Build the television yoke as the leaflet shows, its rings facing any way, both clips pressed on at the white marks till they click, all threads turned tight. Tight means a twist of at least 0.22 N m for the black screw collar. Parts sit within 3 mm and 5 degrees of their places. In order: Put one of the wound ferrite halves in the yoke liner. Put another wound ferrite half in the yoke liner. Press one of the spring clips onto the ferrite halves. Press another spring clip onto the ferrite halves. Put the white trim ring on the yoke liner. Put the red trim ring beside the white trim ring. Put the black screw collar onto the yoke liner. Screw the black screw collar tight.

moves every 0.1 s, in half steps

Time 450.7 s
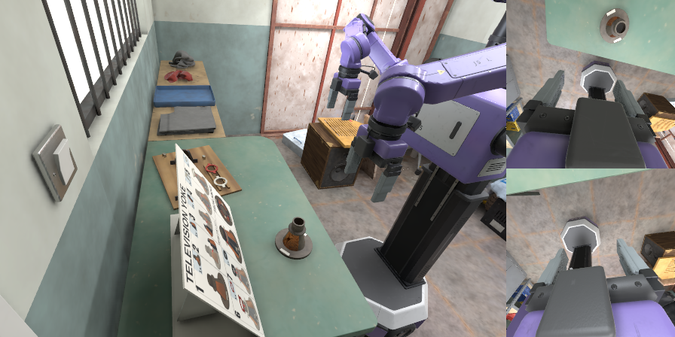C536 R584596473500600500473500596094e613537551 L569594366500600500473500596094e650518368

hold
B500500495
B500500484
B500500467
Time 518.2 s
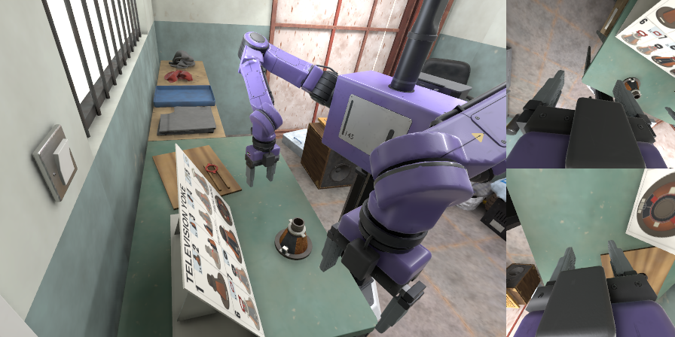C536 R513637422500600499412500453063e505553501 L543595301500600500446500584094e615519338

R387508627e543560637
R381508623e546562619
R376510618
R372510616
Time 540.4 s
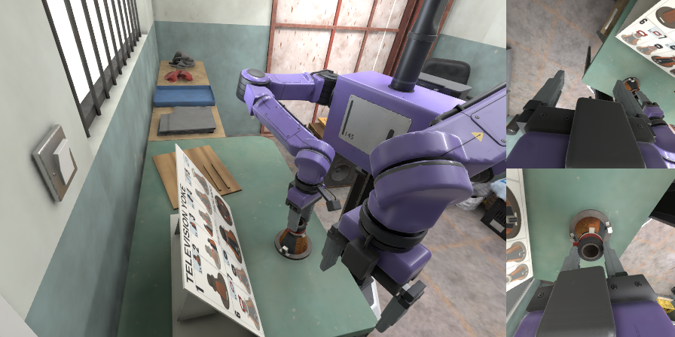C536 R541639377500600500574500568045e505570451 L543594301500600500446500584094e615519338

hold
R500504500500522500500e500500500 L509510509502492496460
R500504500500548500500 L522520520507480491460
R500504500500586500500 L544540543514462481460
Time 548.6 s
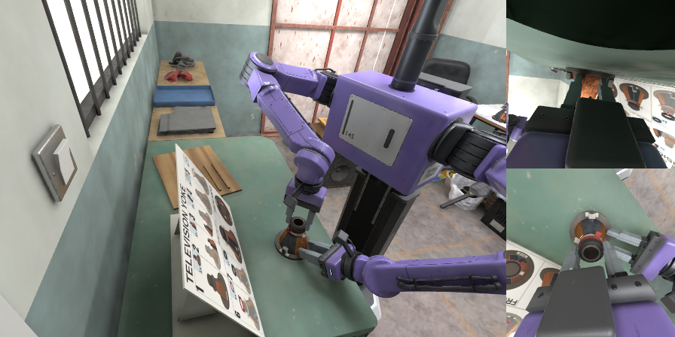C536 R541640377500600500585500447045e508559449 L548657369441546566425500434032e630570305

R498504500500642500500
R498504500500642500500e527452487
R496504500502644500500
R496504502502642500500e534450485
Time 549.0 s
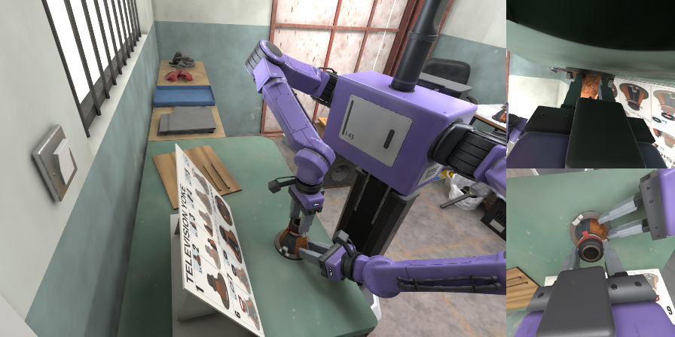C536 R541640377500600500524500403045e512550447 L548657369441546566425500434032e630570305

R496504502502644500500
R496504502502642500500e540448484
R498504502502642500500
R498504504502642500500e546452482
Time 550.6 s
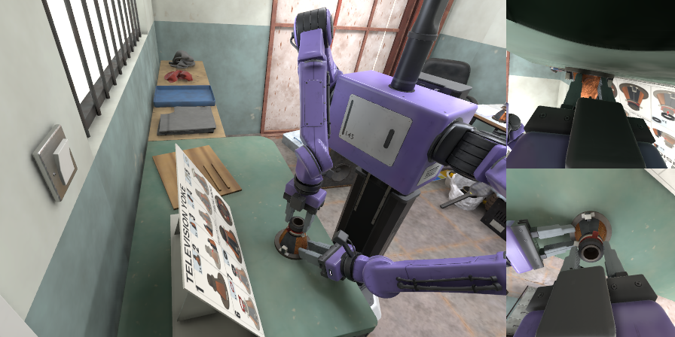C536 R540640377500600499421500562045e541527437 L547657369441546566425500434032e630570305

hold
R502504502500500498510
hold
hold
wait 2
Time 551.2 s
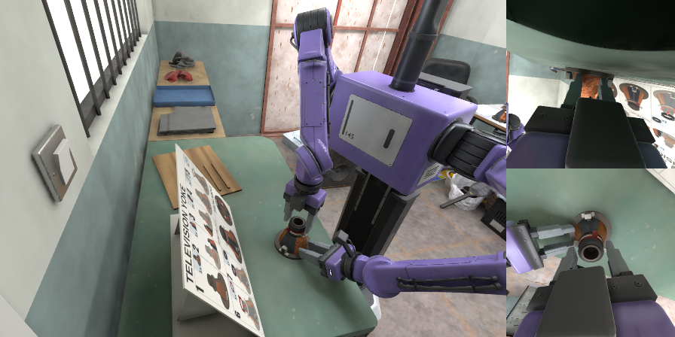C536 R541640377500600499422500562055e541527437 L548657369441546566425500434032e630570305

hold
R500500500500496500500
R500500500500478500500
R500500500500450500500
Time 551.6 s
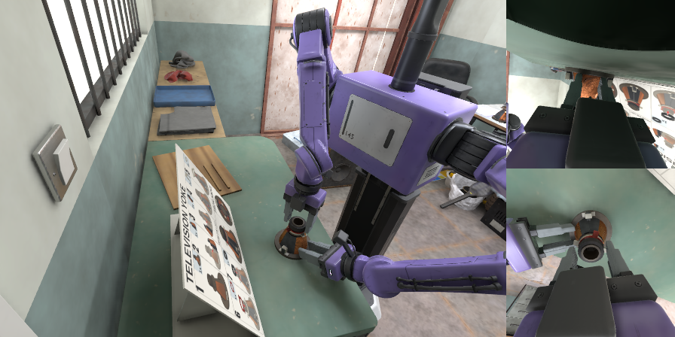C536 R541641377500600500418500558055e540527437 L548657369441546566425500434032e630570305

R500500500500414500500
R500498500500382500500e440528520
R500500500500362500500
R500500500500354500500
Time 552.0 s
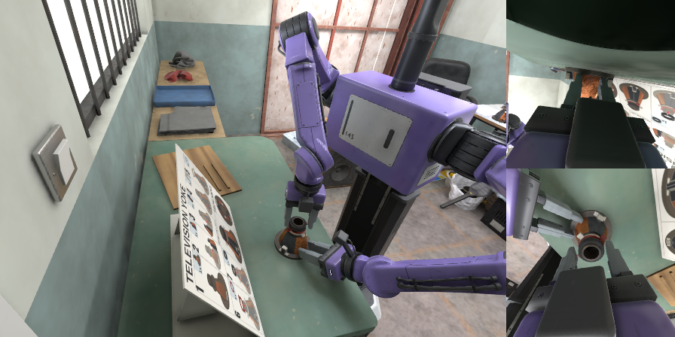C536 R541640377500600500400500499055e532531440 L548657369441546566425500434032e630570305

R498500500500352500500e431548523
R498500500500352500500
R498500500500350500500
R498500500500350500500e446554519
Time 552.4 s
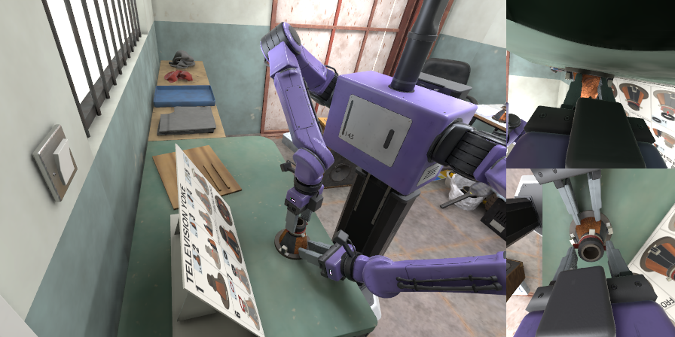C536 R541640377501600500433501426055e522538444 L548657369441546566425500434032e630570305

R500500500500350500500
R500500500500352500500e452558517
R500500500500352500500
R500500500500350500500e460560516
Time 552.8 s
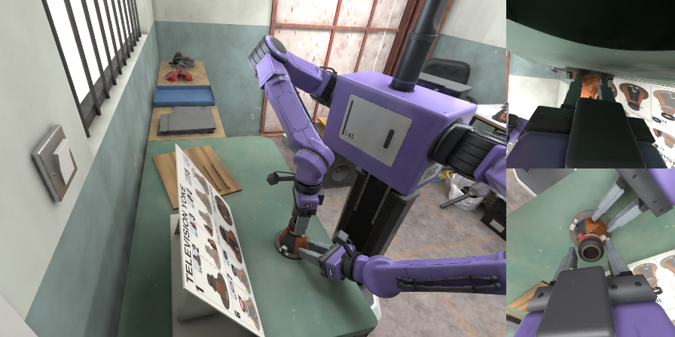C536 R541640377500600501508501400055e514547446 L548657369441546566425500433032e630570305

R500498498498350500500
R500498498498350500500
R500498498498350500500e473558513
R500500500500354500500
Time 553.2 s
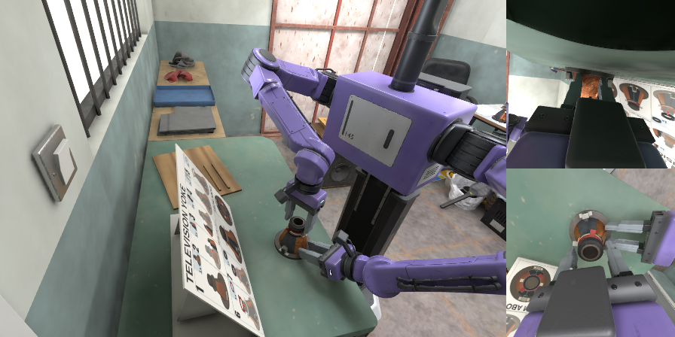C536 R541640377500600500579500438055e509556449 L548657369441546566425500434032e630570305

R498500500500374500500
R498500500500400500500e485540509
R498500500500436500500
hold
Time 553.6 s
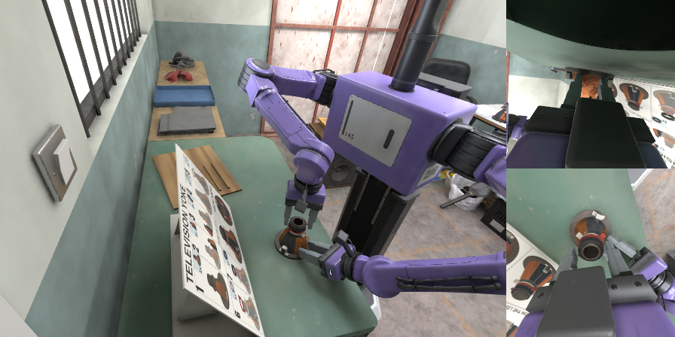C536 R541640377500600500599500485055e506563450 L548657369441546566425500434032e630570305

hold
hold
hold
R500502500500500500460
R500502500500500500460
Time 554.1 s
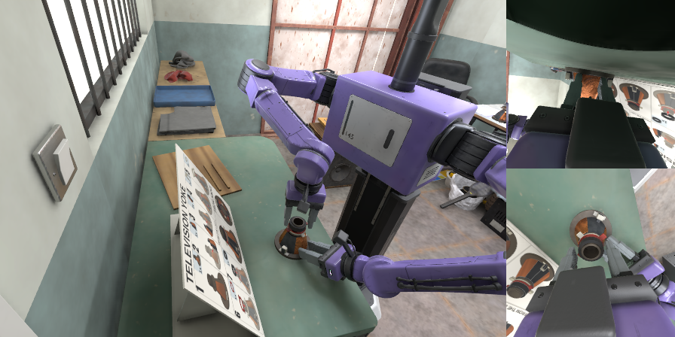C536 R541640377500600500600500490045e506563450 L548657369441546566425500434032e630570305

R500500500500500500460
R500500500500500500490
R500502500500504500490
R500502500500522500490
R500504500500546500500
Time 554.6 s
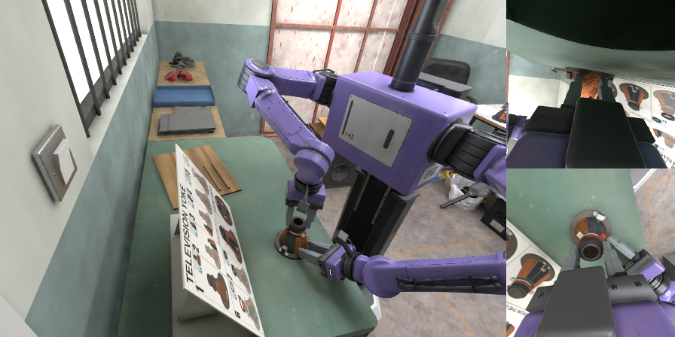C536 R541640377500600500599500488045e506563450 L547657369441546566425500434032e630570305

R500504500500580500500
R500504500500608500500e515464489
R500504500500626500500
R500504500500636500500e521456488
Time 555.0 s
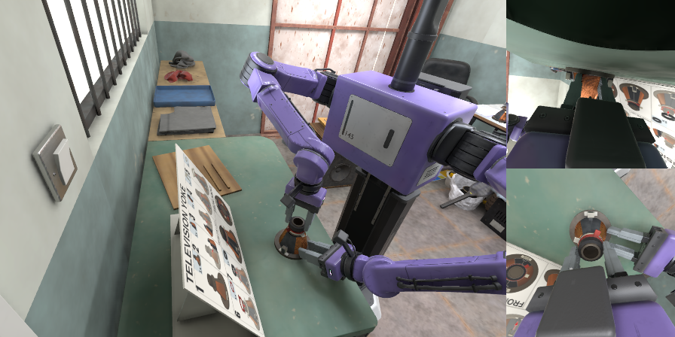C536 R541640377500600500581500442045e508557449 L548657369441546566425500434032e630570305

R500504500500638500500
R502504500500640500500e527452487
R502504500500640500500
R502504500500640500500
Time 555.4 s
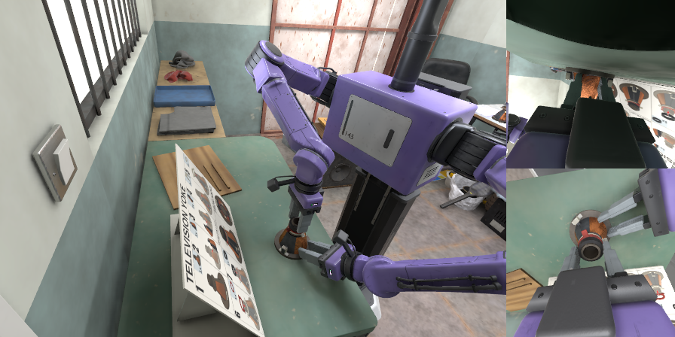C536 R541640377500600500519500402045e512549447 L548657369441546566425500434032e630570305

R502504500500640500500e538450484
R502504500500640500500
R502504500500640500500
R502504500500640500500e548452481
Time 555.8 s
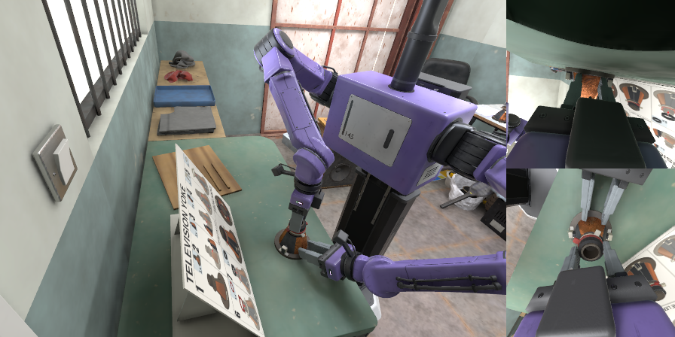C536 R541640377500600500446500416045e519541445 L547657369441546566425500434032e630570305

R502504500500640500500
R500504498500640500500
R500504498500640500500
R500504498500638500500e560462478
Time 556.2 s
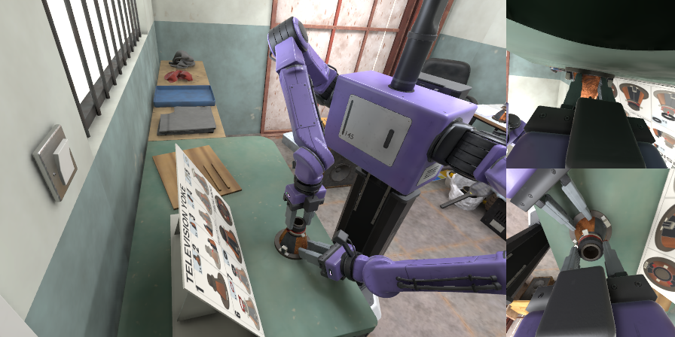C536 R541640377500600500403500476045e527534442 L548657369441546566425500434032e630570305

R500504498500638500500
R500504498500636500500
R500504498500618500500
R500504498500596500500
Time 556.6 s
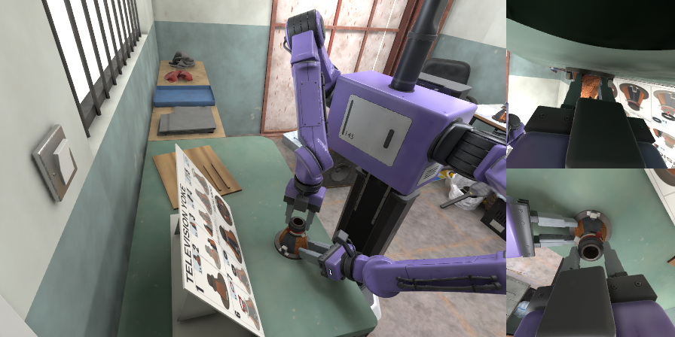C536 R541640377500600500412500547045e537528438 L548657369441546566425500434032e630570305

R500504498500560500500
R500504500500532500500
hold
hold
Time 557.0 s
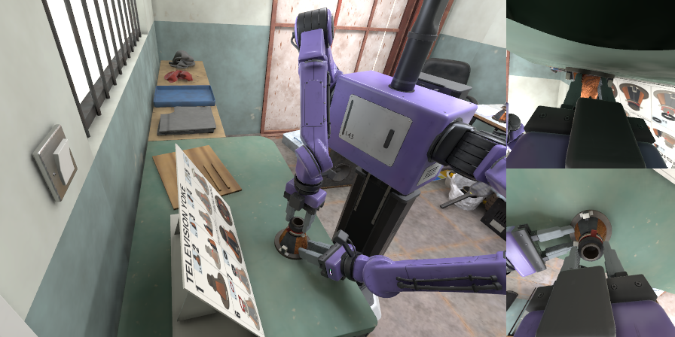C536 R541640377500600500427500568045e541527437 L548657369441546566425500434032e630570305

hold
R500504500500500500511
hold
hold
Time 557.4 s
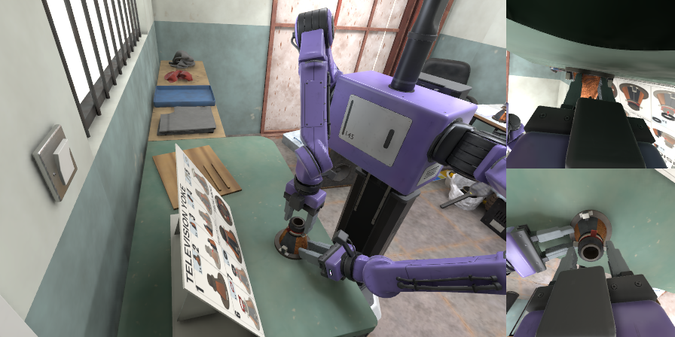C536 R541641377500600500427500569056e541527437 L548657369441546566425500434032e630570305

hold
R500500500500496500500
R500500500500478500500
R500500498500452500500
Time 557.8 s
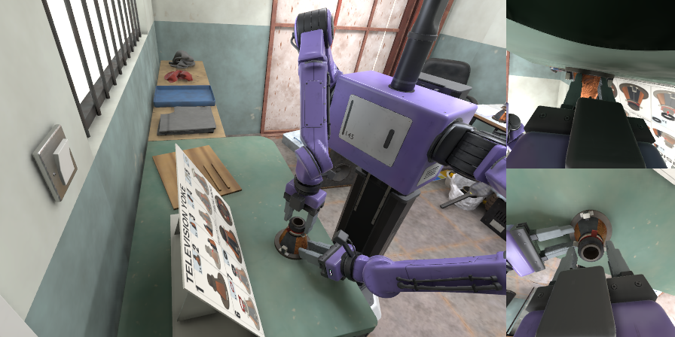C536 R541641377500600500424500564056e541527437 L548657369441546566425500434032e630570305

R500500500500416500500e452520515
R500500500500384500500
R498500500500364500500
R498500500500356500500
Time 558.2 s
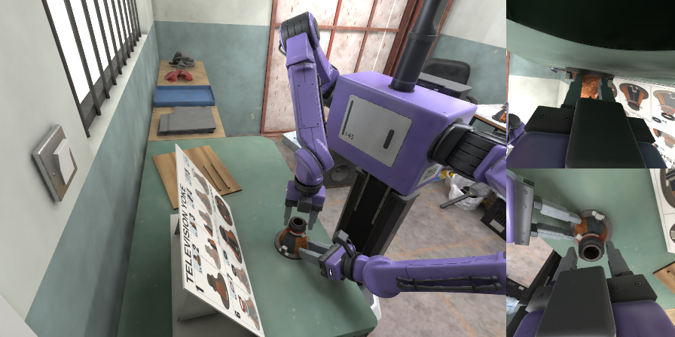C536 R541641377500600500400500509056e533531440 L547657369441546566425500434032e630570305

R498500498500354500500
R500500498500352500500e433548523
R498498500500352500500
R498498500500352500500
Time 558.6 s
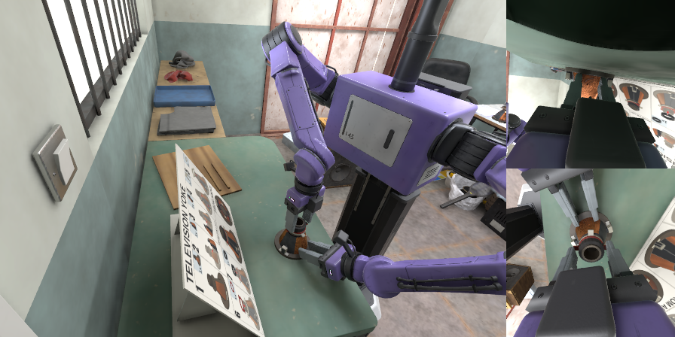C536 R541641377500600500425500434056e523538443 L548657369441546566425500434032e630570305

R498500500500352500500e446556521
R500500500500352500500
R500500500500352500500
R498500500500352500500e462554516
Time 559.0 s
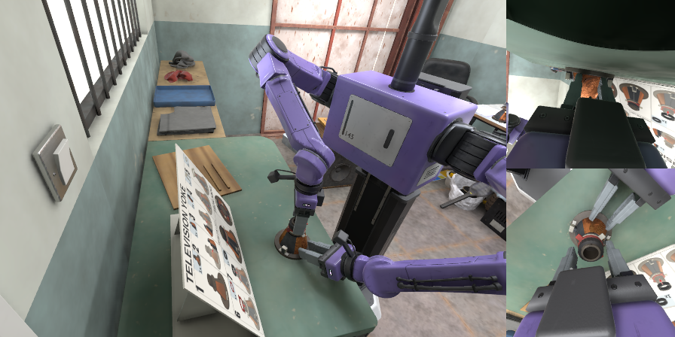C536 R541640377500600501497501400056e515546446 L548657369441546566425500433032e630570305

R500500500500352500500
R498500500500352500500e466560515
R500500500500352500500
R498500500500356500500
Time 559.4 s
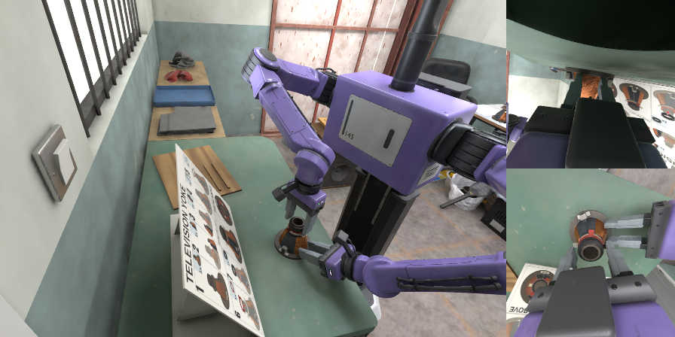C536 R541640377500600500571501429056e509555448 L548657369441546566425500433032e630570305

R500500500500376500500e479548514
R500500500500402500500
R500500500500438500500
hold
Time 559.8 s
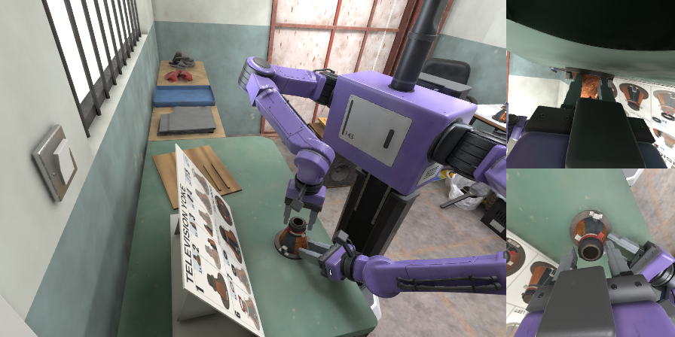C536 R541640377499600500596501472056e507562450 L547657369441546566425500434032e630570305

hold
hold
hold
R500500500500500500460
R500500500500500500460
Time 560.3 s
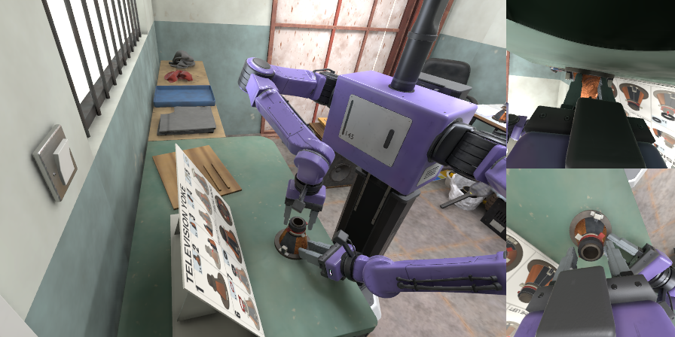C536 R541640377499600500597501477048e507562450 L548657369441546566425500434032e630570305

R500500500500500500460
R500500500500500500490
R500500500500504500490
R500502500500522500490
R500504500500548500500
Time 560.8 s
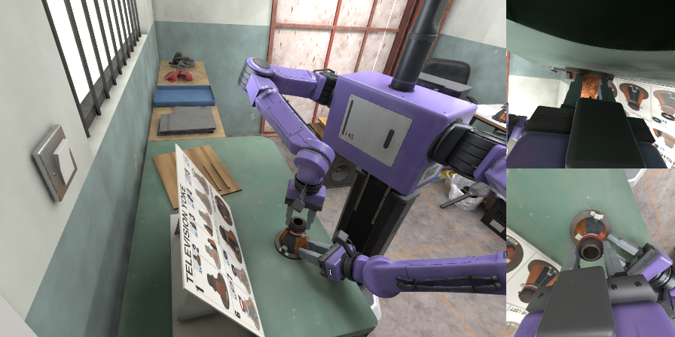C536 R541640377499600500597501475045e507562450 L547657369441546566425500434032e630570305

R500504500500586500500e511472495
R500504500500616500500
R500504500500638500500e519456490
R500504500500646500500
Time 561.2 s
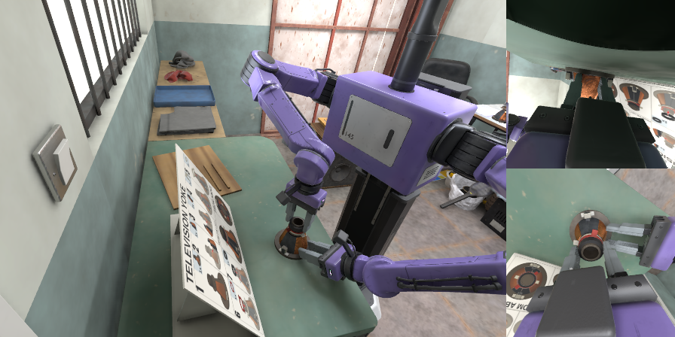C536 R541640377499600500570501429045e509556449 L548657369441546566425500434032e630570305

R500504500500650500500
R500504500500650500500e531446487
R500504500500650500500
R500504500500650500500
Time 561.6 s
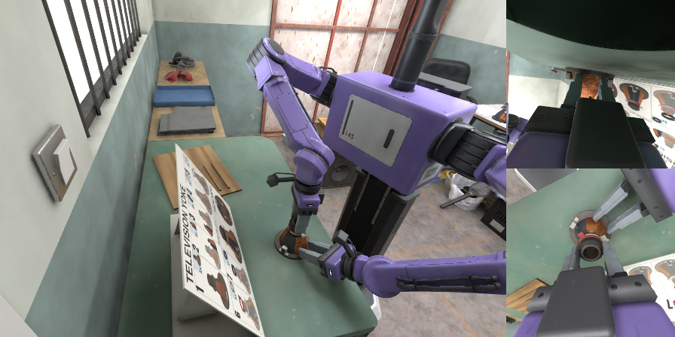C536 R541640377500600501496501400045e514548447 L548657369441546566425500434032e630570305

R500504500500650500500e544446482
R500504500500650500500
R500504500500650500500
R500504500500648500500e559450478
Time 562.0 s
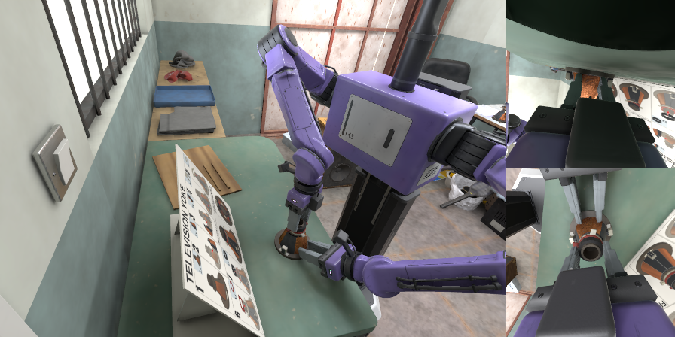C536 R541640377501600500424500435045e521539444 L548657369441546566425500434032e630570305

R500504500502648500500
R500504500502648500500
R500504500502650500500e569462475
R500504500502646500500
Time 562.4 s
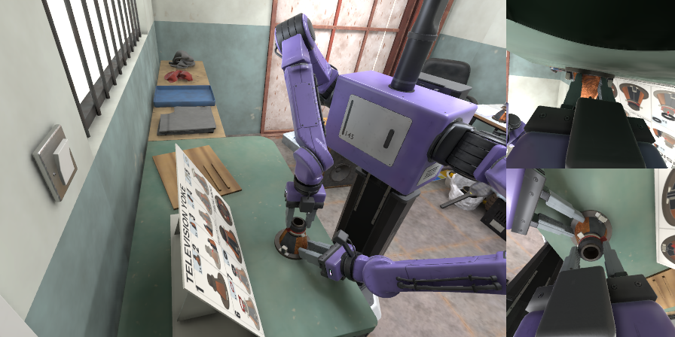C536 R541640377501600500401501511045e531531440 L548657369441546566425500434032e630570305

R500504500500628500500
R500504500500600500500
R500504500500564500500
hold
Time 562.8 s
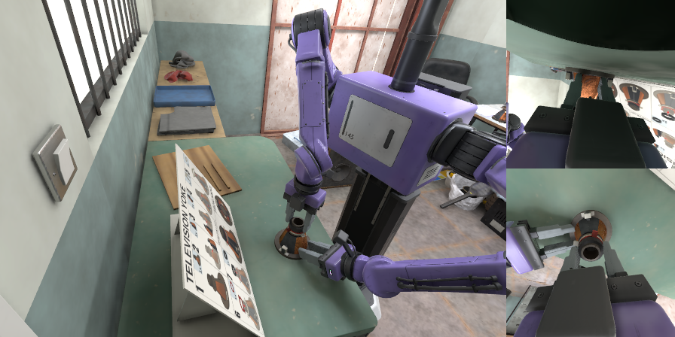C536 R541640377500600500425501566045e540527438 L548657369441546566425500434032e630570305

hold
hold
hold
R500504500500498500511
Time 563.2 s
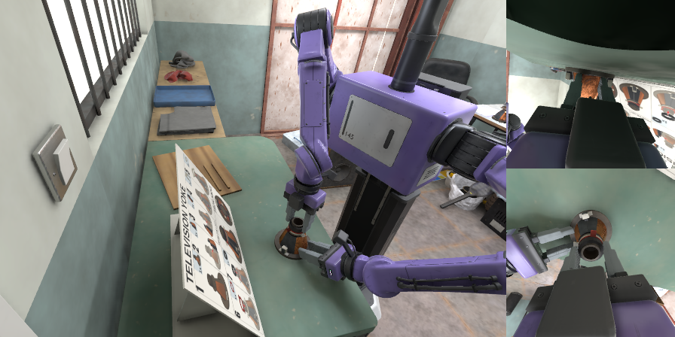C536 R541640377500600500429501570045e541527437 L548657369441546566425500434032e630570305

hold
hold
hold
R500500500500496500500
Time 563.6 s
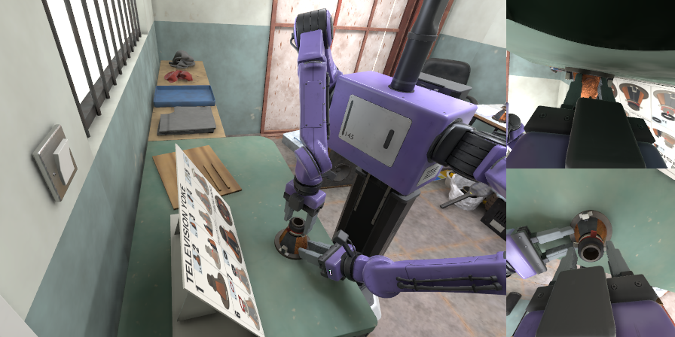C536 R541641377500600500429501570056e541527437 L548657369441546566425500434032e630570305

R500500500500478500500
R500500500500452500500
R500500500500416500500e454518514
R500498500500386500500
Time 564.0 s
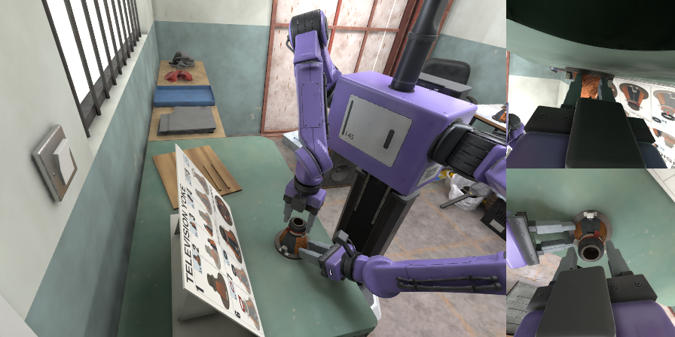C536 R541641377501600500412501547056e538528438 L548657369441546566425500434032e630570305

R500500500500366500500
R498500500500356500500e431540523
R498500500500354500500
R498500500500352500500
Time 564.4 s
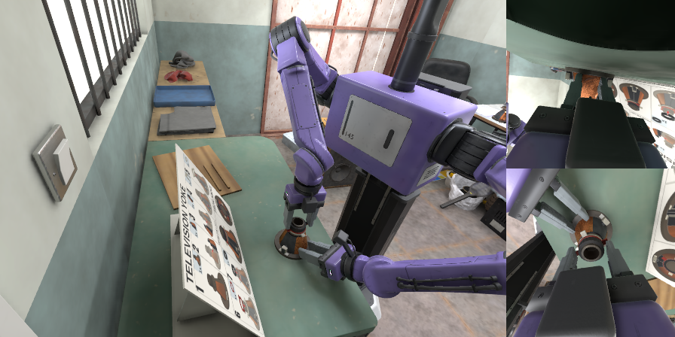C536 R541641377501600500404501471056e527534442 L548657369441546566425500434032e630570305

R498500500500354500500e440552520
R500500500500354500500
R498500500500354500500
R500500498498352500500e452556517
